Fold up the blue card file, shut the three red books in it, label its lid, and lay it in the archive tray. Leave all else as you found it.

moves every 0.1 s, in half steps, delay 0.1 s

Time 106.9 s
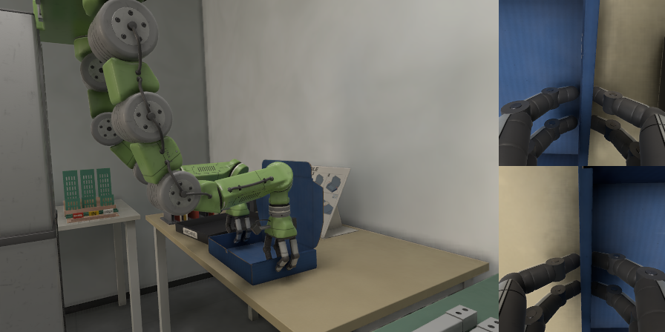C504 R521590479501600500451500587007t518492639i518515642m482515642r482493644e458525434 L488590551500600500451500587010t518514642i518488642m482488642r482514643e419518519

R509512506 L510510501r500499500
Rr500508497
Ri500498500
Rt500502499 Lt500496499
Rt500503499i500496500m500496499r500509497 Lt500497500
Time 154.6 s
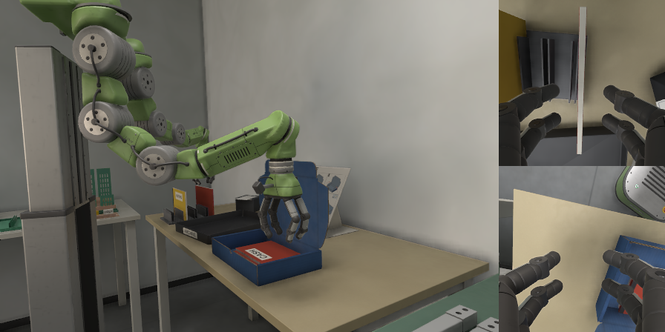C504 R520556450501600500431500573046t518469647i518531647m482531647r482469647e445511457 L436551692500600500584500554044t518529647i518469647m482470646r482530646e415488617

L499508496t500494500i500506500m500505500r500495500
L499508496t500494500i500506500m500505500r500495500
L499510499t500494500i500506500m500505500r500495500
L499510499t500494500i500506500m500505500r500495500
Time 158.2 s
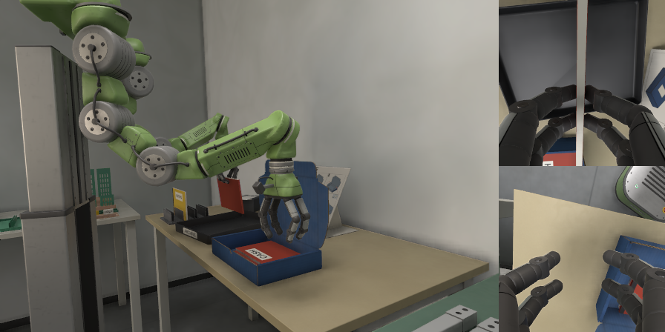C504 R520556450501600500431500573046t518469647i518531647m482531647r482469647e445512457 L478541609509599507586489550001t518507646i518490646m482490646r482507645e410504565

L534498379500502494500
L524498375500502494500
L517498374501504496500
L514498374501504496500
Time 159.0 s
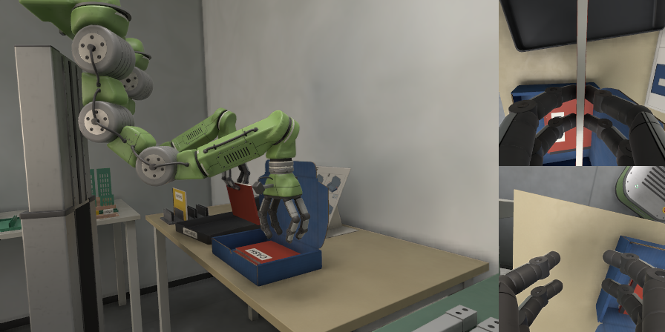C504 R520556450501600500431500573046t518469647i518531647m482531647r482469647e445512457 L491541556518598511586479546001t518507646i518490645m482490646r482507645e409509555

L558496389508500480500
L562494390508500480500
L560504399507502482500
L554522416505502483500
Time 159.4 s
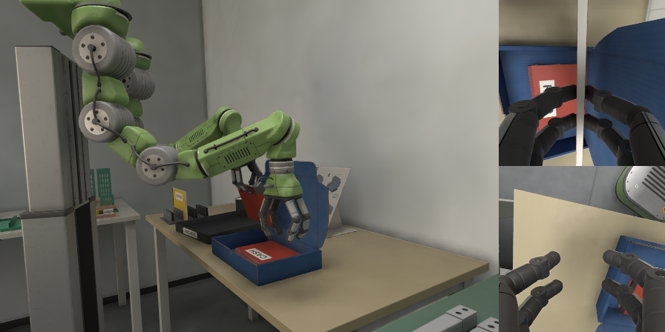C504 R520556450501600500431500573046t518469647i518531647m482531647r482469647e445512457 L504540533530594518582465545001t518507646i518490645m482490646r482507645e419510548

L544542440504500487500
L532558467
L521566484
L517568491
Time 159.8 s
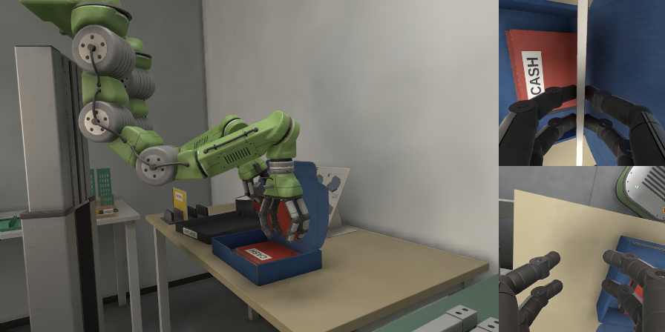C504 R520556450501600500431500573046t518469647i518531647m482531647r482469647e445512457 L513551522536591521580458543001t518507646i518490645m482490646r482507645e424513543

L513552493
L506526497
hold
hold
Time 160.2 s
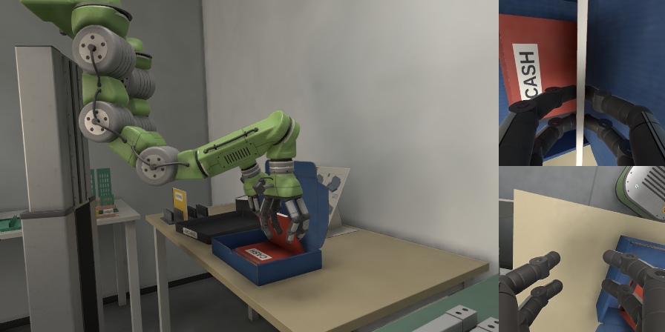C504 R520556450501600500431500573046t518469647i518531647m482531647r482469647e445512457 L516560521536591520580458544001t518507646i518490645m482490646r482507645e425514543

hold
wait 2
L497498503
hold
hold
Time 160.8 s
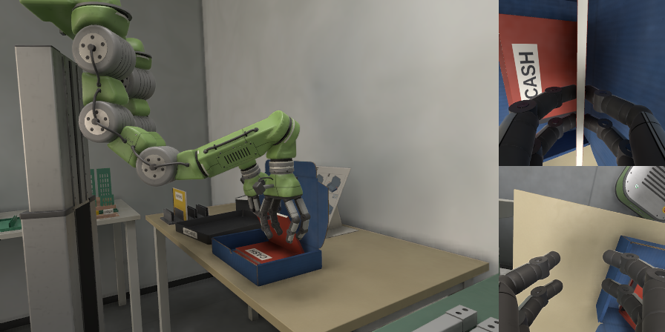C504 R520556450501600500431500573046t518469647i518531647m482531647r482469647e445512457 L516560521537591520580458543001t518507646i518490645m482490646r482507645e424514543

hold
L484506496500502497500t500485493i500522489m500522489r500479489
L472516492t500501500i500501500m500501500r500499500
L469520489i500499500m500499500r500501500
L472524489t500501500i500499500m500499500r500501500
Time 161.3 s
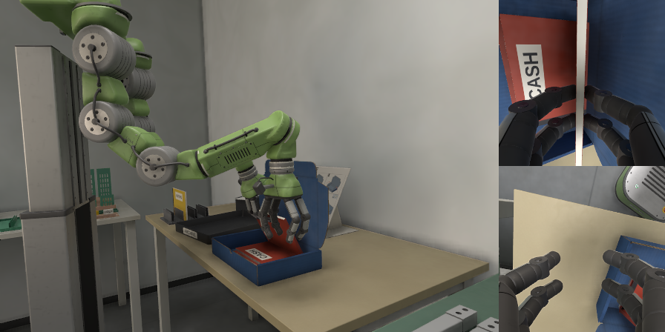C504 R520556450501600500431500573046t518469647i518531647m482531647r482469647e445512457 L512562520538590520580457543004t518508646i518488646m482488647r482508646e421516544

L476524490499500501500t500501499i500499499m500499499r500502499
L476526490t500503500i500499499m500499499r500503500
L479528490499500501500t500511500i500492499m500493499r500511500
L481530490499500501500t500519501i500484500m500485500r500516501
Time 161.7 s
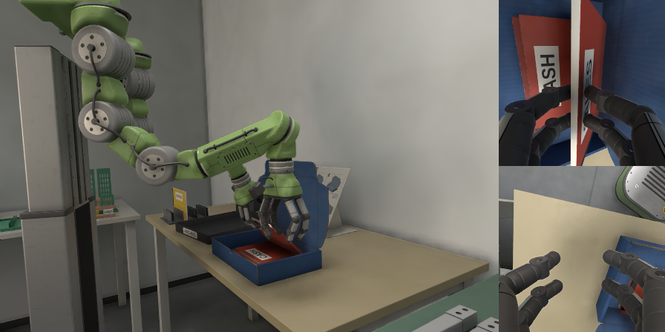C504 R520556450501600500431500573046t518469647i518531647m482531647r482469647e445512457 L507568517537591520580458543010t518511646i518486646m482485646r482511645e417517545

L483530492499500504500t500519500i500480500m500477499r500519501
L483532495497500506500t500515501i500484501m500476499r500517501
L487534496496500504500t500508500i500490500m500481498
L490538499497500506500i500494500m500496500
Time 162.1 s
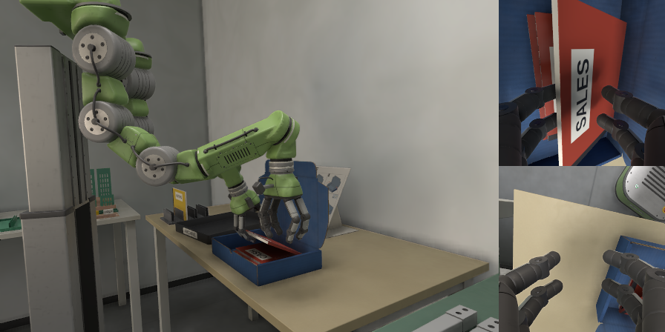C504 R520556450501600500431500573046t518469647i518531647m482531647r482469647e445512457 L504575515534592518581461543051t518532647i518466647m482462646r482530647e417518545

L493538499496500507500m500506501
L494538500494500509500
L499540501493500510500m500506501
L497540500493500510500i500502500m500504500
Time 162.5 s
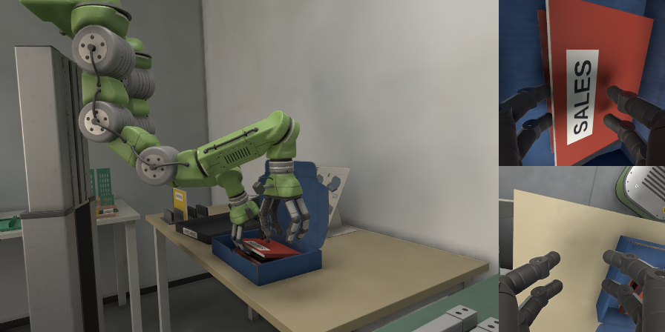C504 R520556450501600500431500573046t518469647i518531647m482531647r482469647e445512457 L503584515529594516583467545057t518534647i518461646m482463646r482534647e419519544

L487524493496500507500i500504500m500504500
L474500489i500504500
L476466499i500501501
L486430514499500499500m500499500
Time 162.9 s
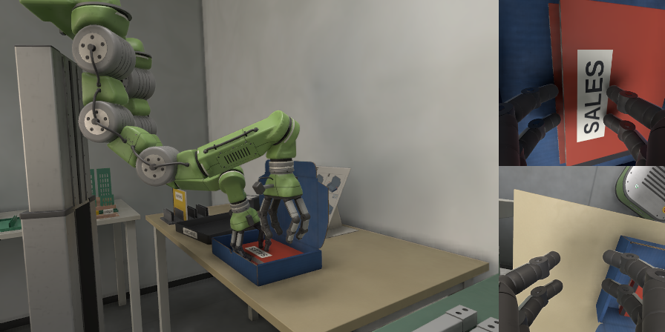C504 R520556450501600500431500573046t518469647i518531647m482531647r482469647e445512457 L500587513524596514585472545053t518534647i518466646m482467646r482534647e418519545

L486428543494500500500
L483440572492498500500
L481452591489496500500m500499500
L481458596489496500500
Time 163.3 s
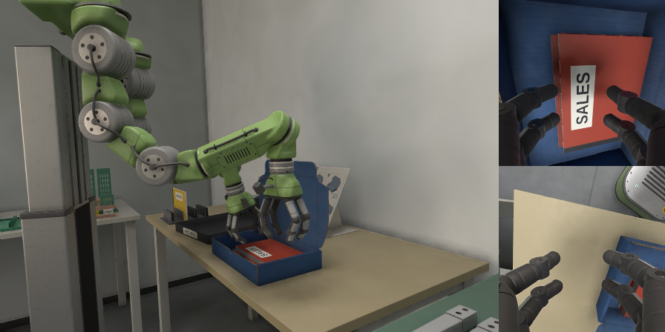C504 R520556450501600500431500573046t518469647i518531647m482531647r482469647e445512457 L497573524525596509584474547052t518534647i518466647m482467646r482534647e410519552

L483458598489496500500
L481458596490496502500
L481460596490496502500
L481460596489496500500
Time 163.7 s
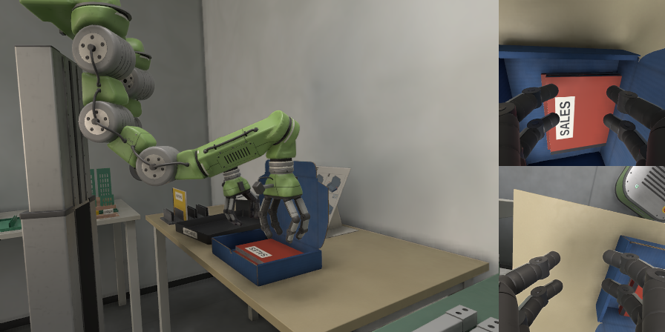C504 R520556450501600500431500573046t518469647i518531647m482531647r482469647e445512457 L493564544524597500583479552052t518534647i518466647m482466646r482534647e403518556

L481460596489496500500
L481460596490496502500
L481460594490496502500
L481462588490498502500
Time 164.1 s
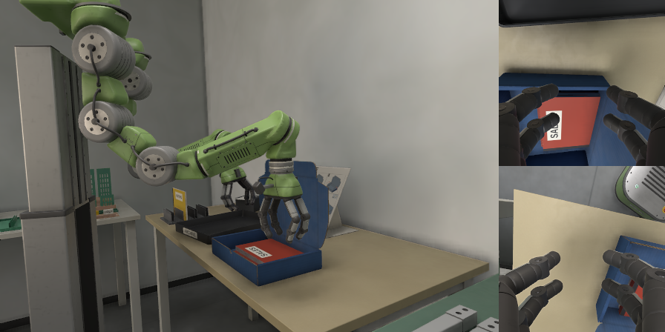C504 R520556450501600500431500573046t518469647i518531647m482531647r482469647e445512457 L490556565524597492582484556052t518534647i518466647m482466646r482534647e402516558

L488476555
hold
L499498501
L499500499500498500500
